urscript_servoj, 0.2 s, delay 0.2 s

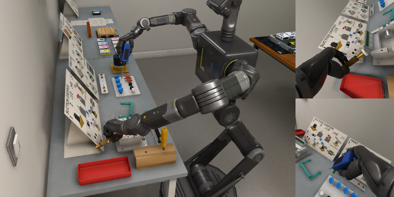R joints 73 102 -75 110 118 -35 -12, 406 -433 282, 22 32 -92, 94 17 28, 36, tips 15 20 124, 24 71 125, 6 71 125, -10 43 56, -22 42 51. L joints 110 38 -143 90 45 9 45, 569 158 154, 31 -15 -94, -49 82 -30, 15, tips 15 -31 124, 24 -61 125, 6 -62 125, -10 -43 56, -22 -42 51. Torso joints 342. Base. Camera 643 1067 964, -21 -81 -55, -97 24 2
servoj([1.2822, 1.7878, -1.3078, 1.9228, 2.0589, -0.6176, -0.2141]) # right
rq_move(160) # right
set_thumb([0.015, 0.020, 0.124]) # right
set_index([0.024, 0.071, 0.125]) # right
set_middle([0.006, 0.071, 0.125]) # right
set_ring([-0.010, 0.043, 0.056]) # right
set_little([-0.022, 0.042, 0.051]) # right
servoj([1.9136, 0.6678, -2.4896, 1.5759, 0.7870, 0.1622, 0.7855]) # left
rq_move(215) # left
set_thumb([0.015, -0.031, 0.124]) # left
set_index([0.024, -0.061, 0.125]) # left
set_middle([0.006, -0.062, 0.125]) # left
set_ring([-0.010, -0.043, 0.056]) # left
set_little([-0.022, -0.042, 0.051]) # left
set_torso([0.342])
set_base([0.000, 0.000, 0.0000])

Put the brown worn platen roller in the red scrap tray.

servoj([1.2830, 1.7881, -1.3060, 1.9229, 2.0600, -0.6204, -0.2138]) # right
rq_move(200) # right
set_thumb([0.019, 0.060, 0.110]) # right
set_index([0.022, 0.050, 0.119]) # right
set_middle([0.005, 0.053, 0.119]) # right
set_little([-0.021, 0.041, 0.051]) # right
servoj([1.7507, 0.5795, -2.5029, 1.1013, 0.3151, 0.6972, 1.1020]) # left
rq_move(254) # left
set_thumb([0.016, -0.044, 0.120]) # left
set_index([0.023, -0.055, 0.123]) # left
set_middle([0.006, -0.055, 0.123]) # left
set_little([-0.021, -0.042, 0.051]) # left
set_base([0.000, 0.000, -0.0001])
